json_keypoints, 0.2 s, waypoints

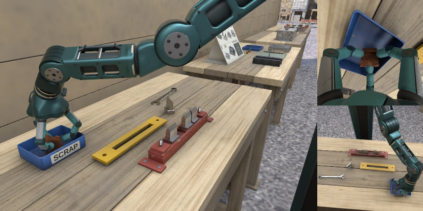R 661 51 30, 0 0 -100, -91 41 0, 34, tips 0 -26 136, 22 13 136, -22 13 137. Base. Camera 301 563 389, 13 -91 -40, -99 -15 1
{"arm": {"points": [661.4, 50.7, 150.0, 685.5, 39.6, 29.8, 636.2, 62.1, 30.1], "thumb": [0.0, -25.7, 136.5], "index": [21.8, 12.6, 136.2], "middle": [-21.9, 12.7, 136.6]}, "base": [0.0, 0.0, 0.000]}

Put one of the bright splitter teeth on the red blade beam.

{"arm": {"points": [626.4, 37.6, 188.9, 668.5, 24.7, 73.4, 616.5, 51.4, 66.5], "thumb": [0.0, -27.6, 136.4], "index": [24.7, 14.6, 136.2], "middle": [-24.0, 13.7, 136.6]}, "base": [-0.6, 0.0, 0.000]}
